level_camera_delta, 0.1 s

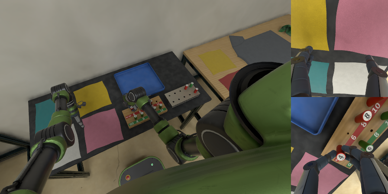R -97 855 409, 5 100 -1, 90 -5 -43, 12, tips 0 -15 145, 12 14 146, -12 14 146. L -444 860 347, 0 100 0, 43 0 -90, 126, tips 0 75 145, 12 -74 147, -12 -74 147. Base. Camera 945, 0 86 50, 100 0 0

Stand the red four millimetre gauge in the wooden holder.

R501500500500500500488t500513495i500487495m500489496 L500500500 B500500500
